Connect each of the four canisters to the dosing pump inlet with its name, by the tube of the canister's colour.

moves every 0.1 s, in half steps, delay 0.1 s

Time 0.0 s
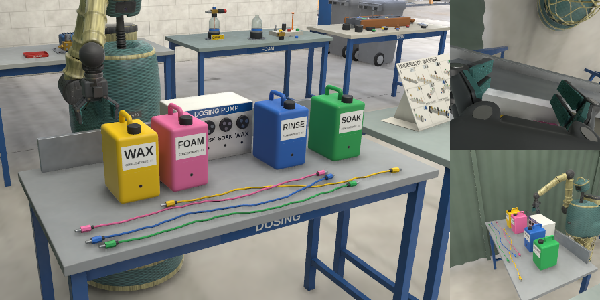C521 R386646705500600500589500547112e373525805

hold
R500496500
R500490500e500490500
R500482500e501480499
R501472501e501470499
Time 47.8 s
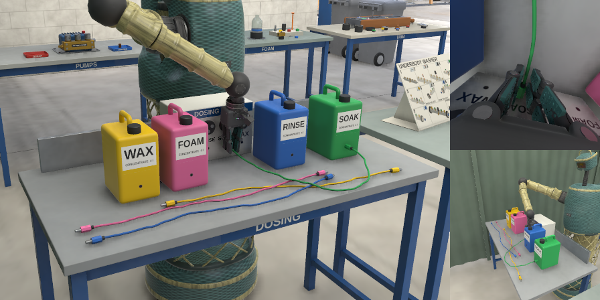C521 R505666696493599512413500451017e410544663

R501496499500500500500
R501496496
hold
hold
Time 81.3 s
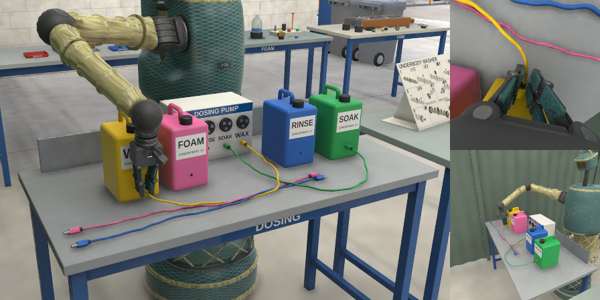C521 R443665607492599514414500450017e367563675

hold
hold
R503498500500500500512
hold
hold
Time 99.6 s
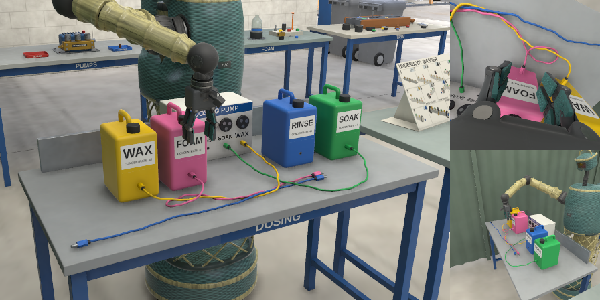C521 R482628627495600508415500447061e381541674

R490402518497500497500e469478525
R480412534494500497500e456488530
R466436557494500497500
R458460574496500499500
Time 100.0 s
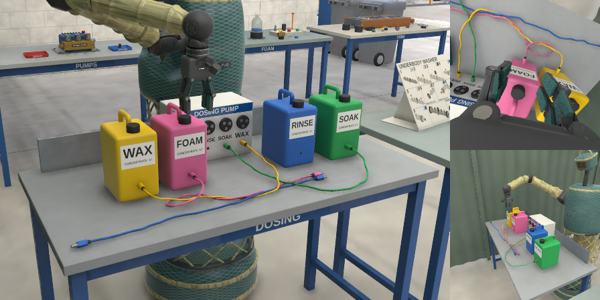C521 R477607634498600504415500447061e370536682

R451484583497500497500
R449500585499500499500
R451510581499500499500
R459514572499500499500
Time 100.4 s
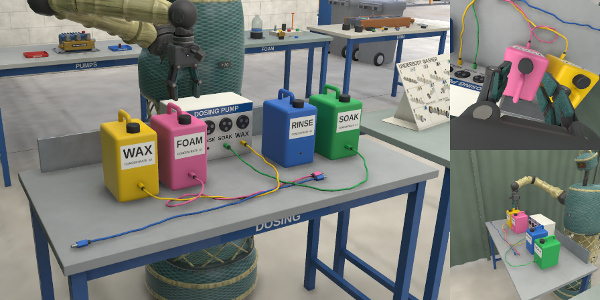C521 R466605652500600501416500446061e353544691

R468516558
R479512541500500500500
R492508520
hold
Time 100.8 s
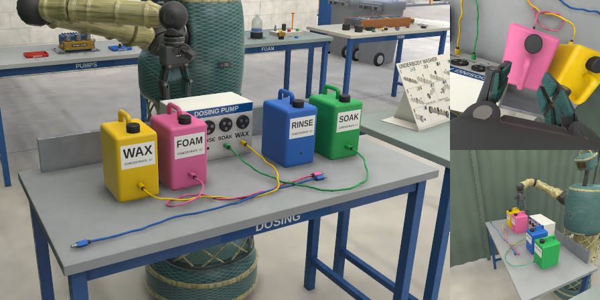C521 R461608660501600499416500447061e345551696

R501500501
hold
hold
hold
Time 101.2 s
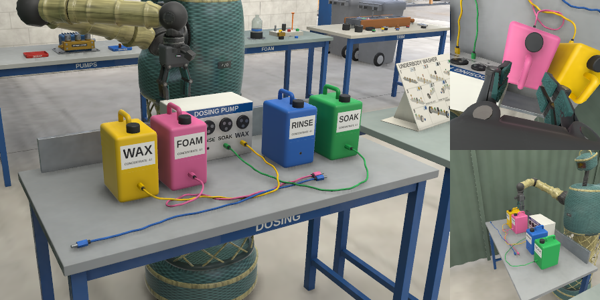C521 R460608660500600500415500447061e345551696

R499502499
hold
hold
hold
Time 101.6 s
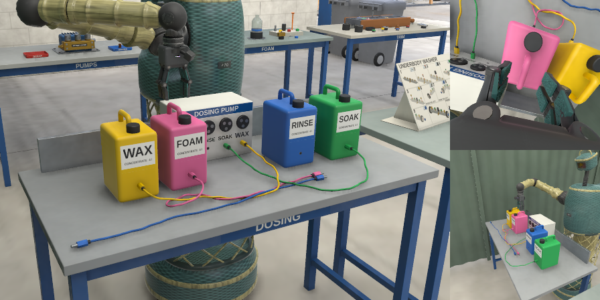C521 R460608660500600500415500447061e345551696

R503516500500500500496
R504532501
R503540503
R500542503
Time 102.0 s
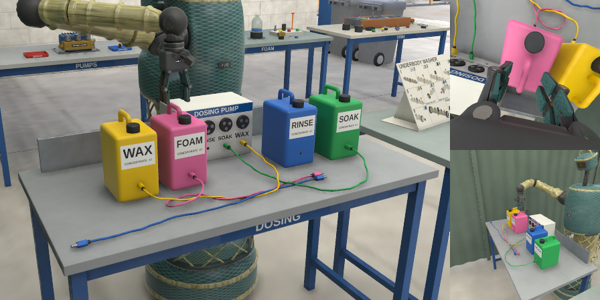C521 R461614660500600500416500446057e345552695

R501542504
R503534503
R503520500
R501506501
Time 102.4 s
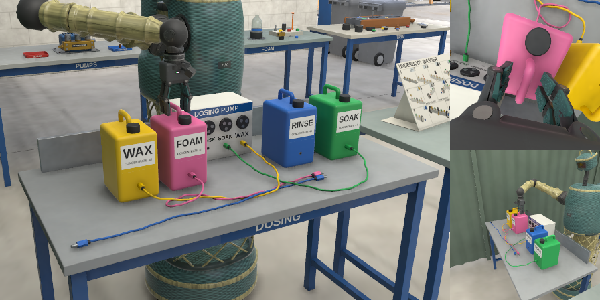C521 R461621660500600500415500447057e345554694

hold
R500498503500500500484
hold
hold
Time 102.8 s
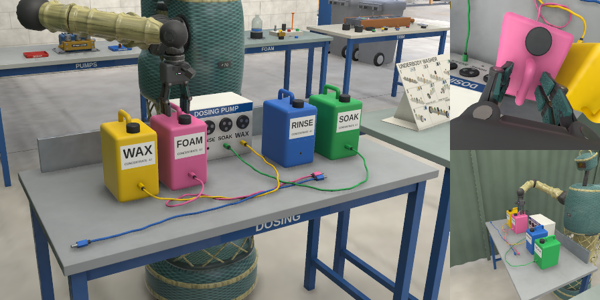C521 R461621661500600500415500447045e345554694

hold
R501498501499500501460
hold
R501500501500500500500
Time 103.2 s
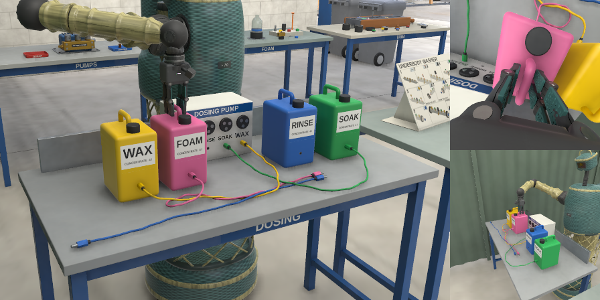C521 R460621660500600500415500447015e345554694

hold
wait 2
R500492494
R496484487
R491484475
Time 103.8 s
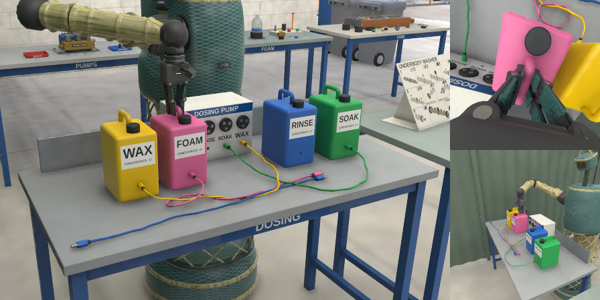C521 R460621660500600500416500446015e345554694

R490484467
R490492470
R493498479
R496500487
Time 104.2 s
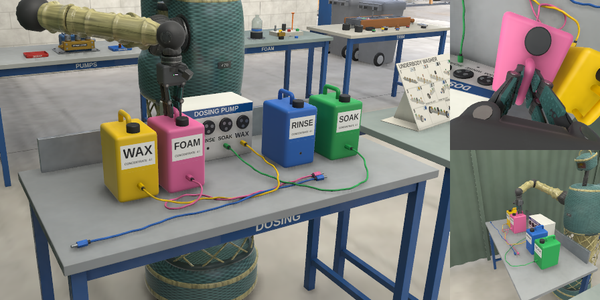C521 R459621655500600500416500446015e345555694

hold
hold
R500502500500500500500
hold
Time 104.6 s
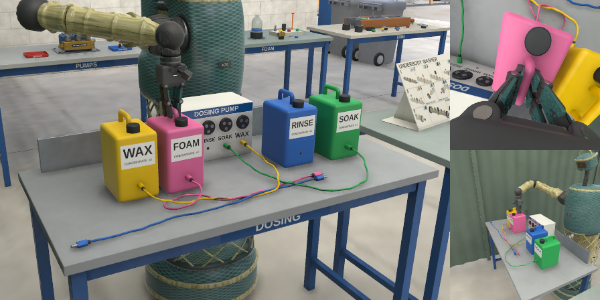C521 R458621654500600500416500446015e345555694

hold
hold
R501500501
hold
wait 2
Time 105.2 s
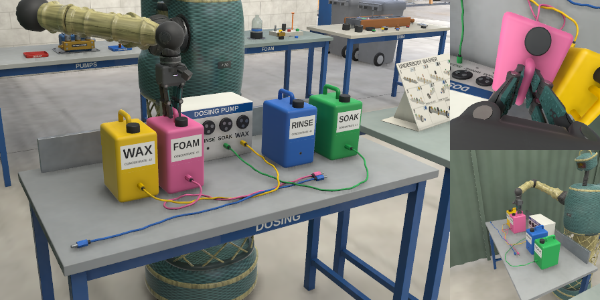C521 R458621654500600500416500446015e345554694

R501500501500500500517
hold
hold
hold
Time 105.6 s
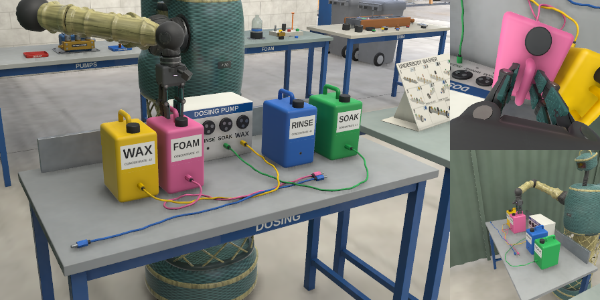C521 R458621655500600500416500446032e345555694

R500492500
R499474496500502500500
R503454494500504500524
R521442499500508500500
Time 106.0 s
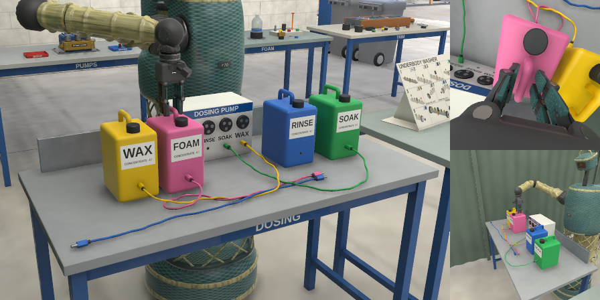C521 R458618654501600500415500447032e345554695

R542440503501514501500
R569456504501524501500
R589478507501532501500
R593494508503534503500
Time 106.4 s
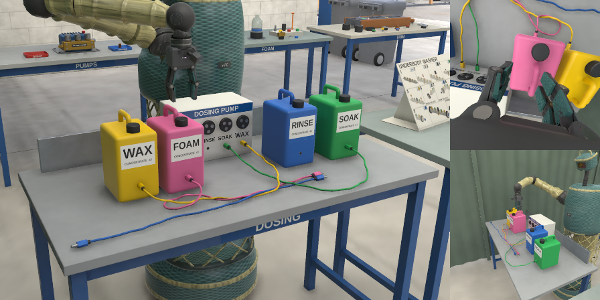C521 R472607655500600501407500462056e357539690

R589502507503536500500
R592514507503538500500
R593526508503536500500e593464463
R598538507501536499500e593476463
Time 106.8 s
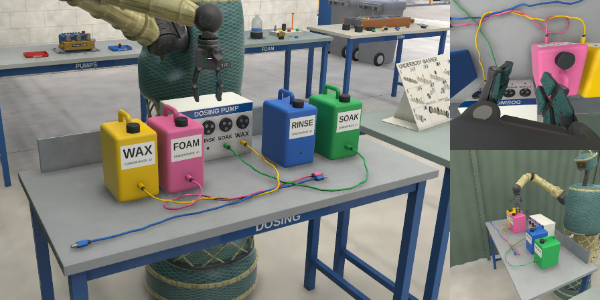C521 R489609656499600503401499486056e372529684

R598546507503536497500
R593552508503534497500
R589556507501536499500
R589558507503536497500
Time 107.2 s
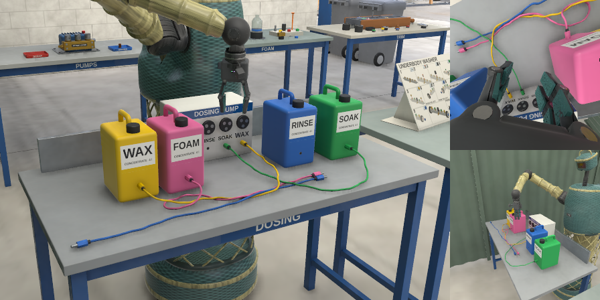C521 R509619658500600506401499512056e394524677

R591556508503536497500
R589556507503536497500
R589558507501538496500
R589558507501538496500
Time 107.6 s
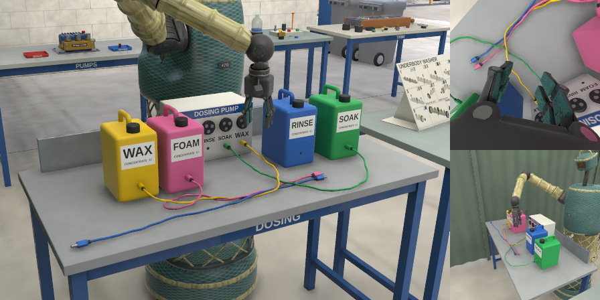C521 R531633660503600508409499542056e422524670

R589558507503538497500
R591558506503538497500
R591558506500536497500
R589556507500536497500
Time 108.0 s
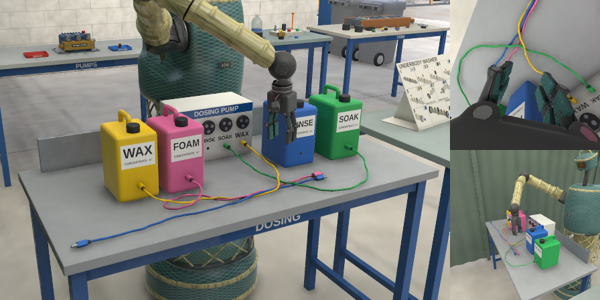C521 R551645661506599509424499566056e444528668

R586556507501538496500
R582560506501536496500
R571562503500532494500
R545558503499528496500
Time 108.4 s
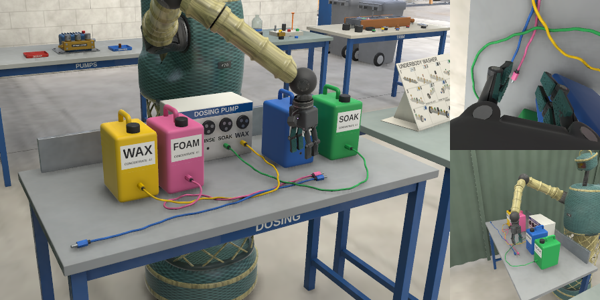C521 R568658663510599508444499583056e463534669

R521548501500524497500
R508526500500514497500
hold
hold
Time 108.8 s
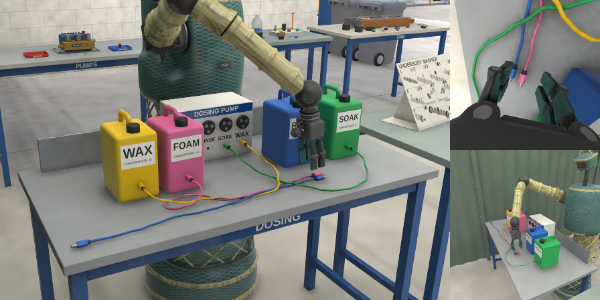C521 R572665663512599507454500589056e468537669

hold
R480506492500498500460
R463514480500496500460
R458520477500496500461
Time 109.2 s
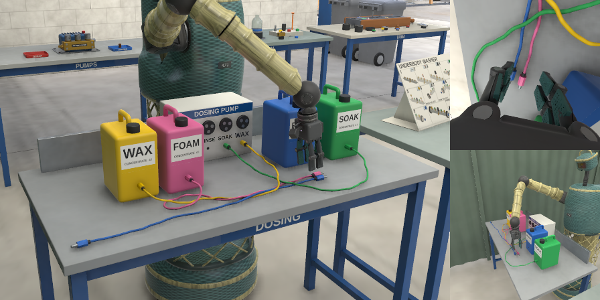C521 R568666661512599507453500588030e465537668

R465522482
R482522490
R494522497
R497524500
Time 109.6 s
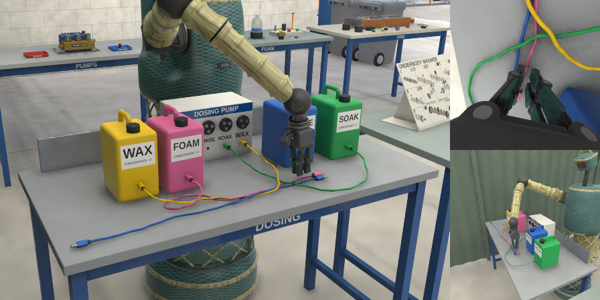C521 R563671658512599507452500588013e462540666

R499524501
R500518500
R500510500500500500525
R500504500
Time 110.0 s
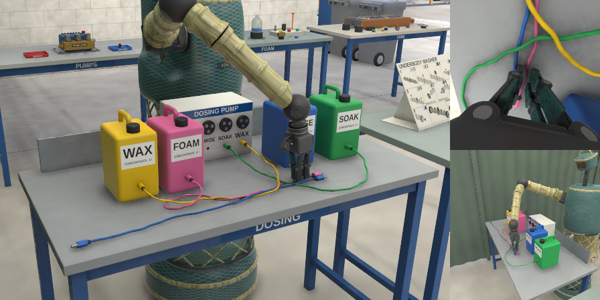C521 R563675658512599507452500588013e463542665

hold
hold
hold
R504500501
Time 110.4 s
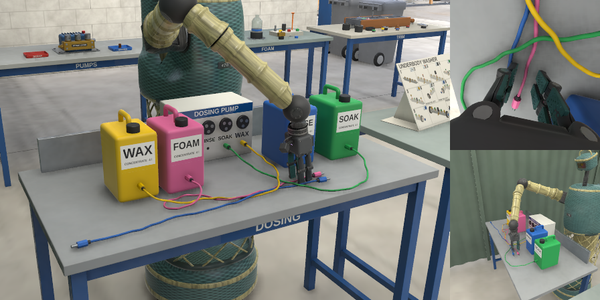C521 R563675658512599507452500588038e463542665

R507500504500500500492
R514500508
R520498511500500500489
R524498513
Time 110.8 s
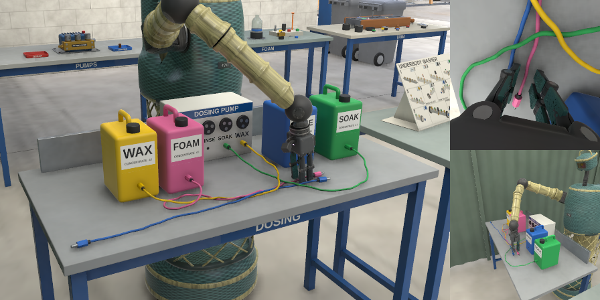C521 R565675659512599507452500588026e466543666

R524500513
R521500513
R518500510
R511498506
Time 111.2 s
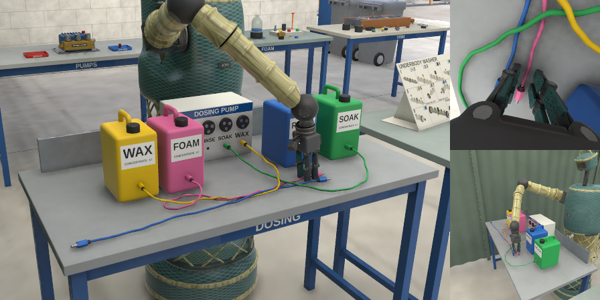C521 R569675662512599507452500588026e469543667

hold
hold
hold
R503500503
R504500504500500500496
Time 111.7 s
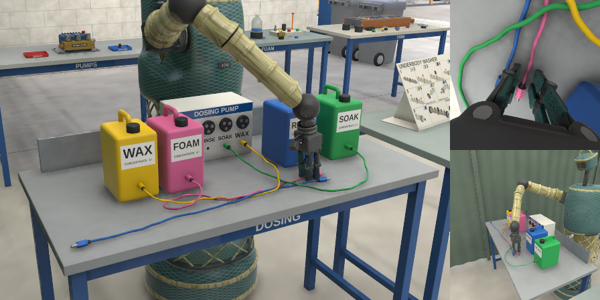C521 R570675662512599507452500588026e470543667

R503502503
R501504501
R500504500500500500478
hold
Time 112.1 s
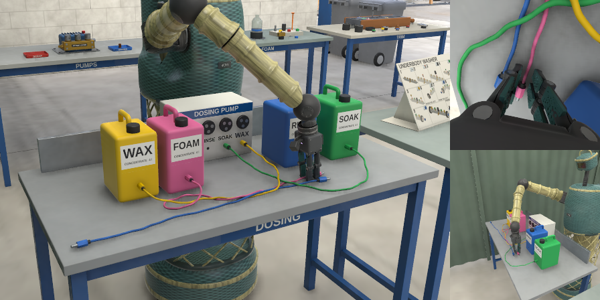C521 R571676662512599507452500588019e471543667

hold
hold
hold
hold
R500478500500490500500
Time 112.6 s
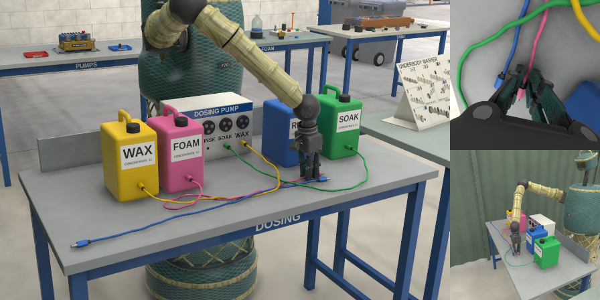C521 R571676662512599507452500588017e470544667

R500452500501480501500
R497428500503472503500
R489420500503466503500
R473430499504464504500
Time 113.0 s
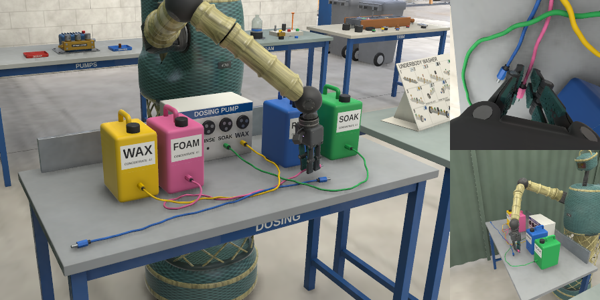C521 R571667663511599510441499580017e466541667

R455448497504464504500
R431470496504462504500
R412486494504462504500
R402496493503462506500
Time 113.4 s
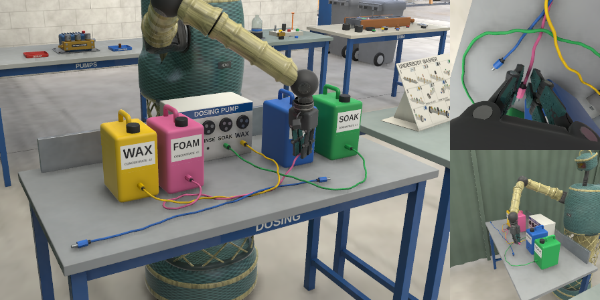C521 R559655662504599514419495558017e450538664

R400500493503462506500e422506490
R398502494501462507500e421508492
R395502494501462507500e421504497
R394502496501464507500
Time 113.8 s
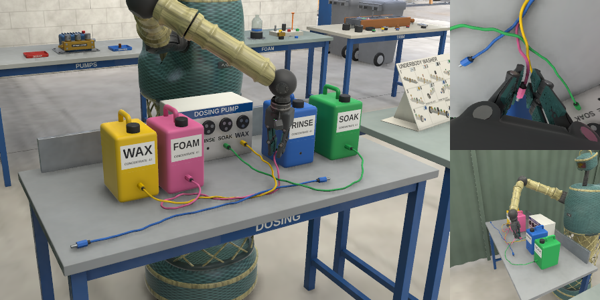C521 R537654660496599516406491532017e432539663

R395502497501464507500
R398504500501462507500
R404506503501462507500
R411508507499462507500
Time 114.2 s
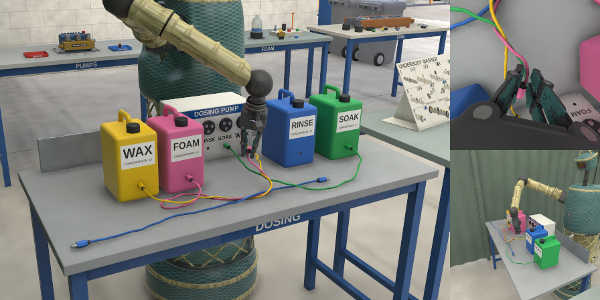C521 R514655660488598514401488504017e416539664

R415510509499462507500
R415512514499464507500
R414516521499464507500
R422524533500464506500
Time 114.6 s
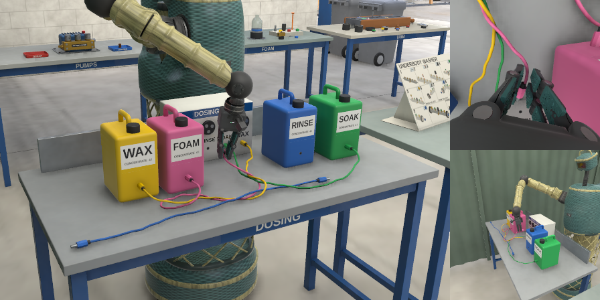C521 R495658662481598509404483477016e402539667

R436532541500464506500
R456534544497468506500e483514500
R475528540499476504500e494510497
R487516524
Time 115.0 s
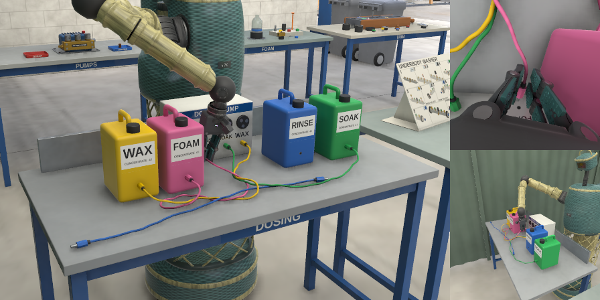C521 R483664669477597503413480455016e397541668

hold
R500500503500500500500
hold
hold
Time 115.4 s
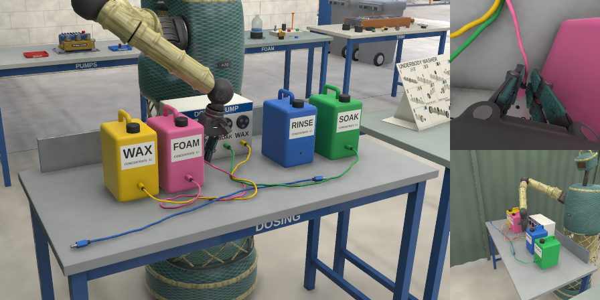C521 R481666672476597501415479451016e397541668

R490498510500498500500
R480498520501496501500
R480498520
R487498516
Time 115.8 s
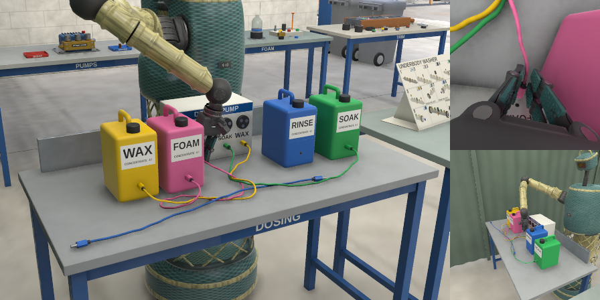C521 R479666674475597501416479449016e394541669

R493498513
R496498510
R496500510
R494500511
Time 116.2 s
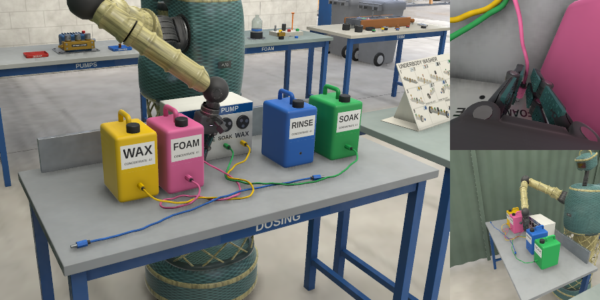C521 R477666677475597501416479449016e393541669

R493500513
R490500518
R487502521503500503500
R489502520
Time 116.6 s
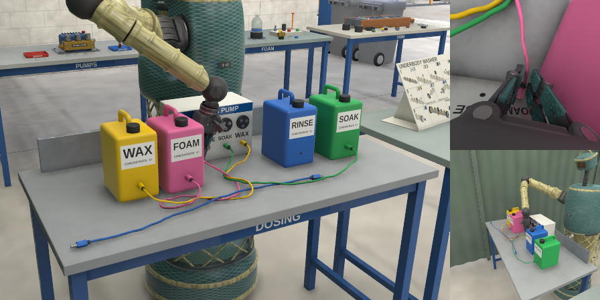C521 R476666678475597501416479449016e392541669

R487502521506500503500
R486502525507500504500
R486502525
R487502521
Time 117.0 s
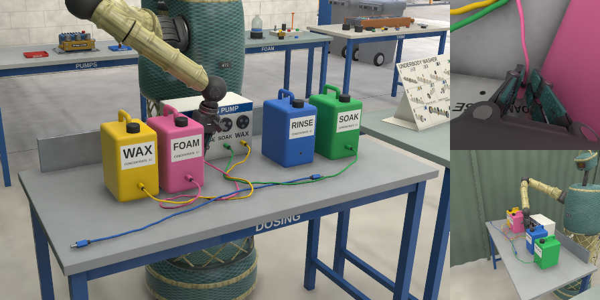C521 R476666680475597502416479449017e392540670

hold
hold
hold
R494502508503500503500
R501500499500500500500
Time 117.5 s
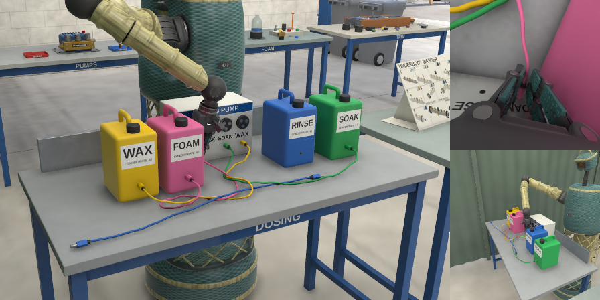C521 R476666680475597502416479449016e392540670

R503500497
hold
R500500497
hold
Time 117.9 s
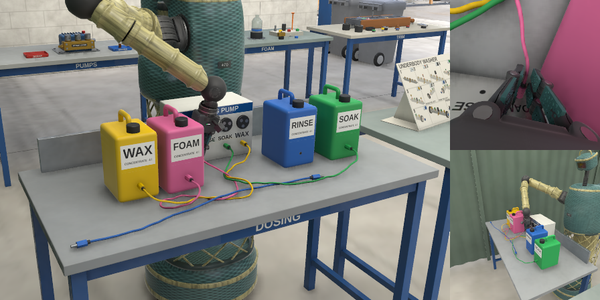C521 R476666680475597502416480450016e392541670

R500500500500500500500
hold
hold
hold
R503500500500500500513
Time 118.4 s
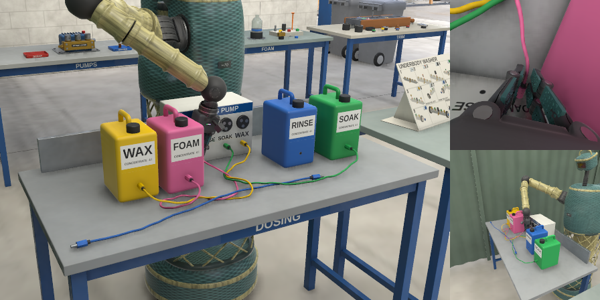C521 R476666680475597502416480449016e392541669

hold
R500500500
hold
R499498501
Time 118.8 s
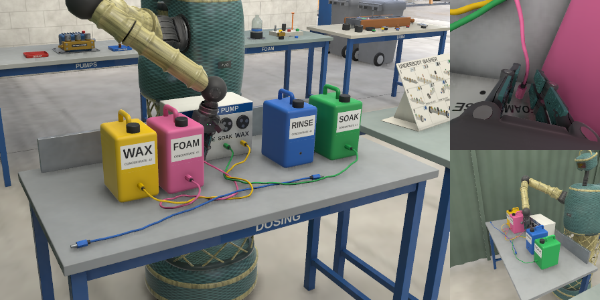C521 R476666679475597502416480449030e392541669

R501494499
R504486496497498500500
R506476492
R510466487500500500526
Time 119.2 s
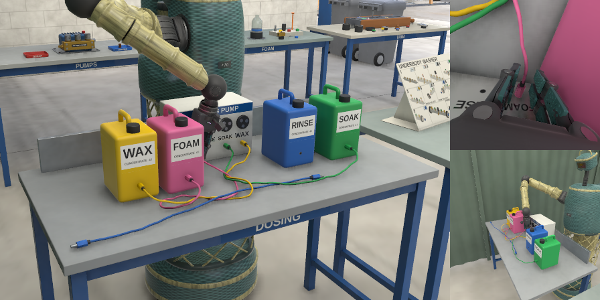C521 R476664679475597501417479449030e392540670

R528458483501510499500
R551456480501522499500
R568460483501530499500
R578466484501534496500
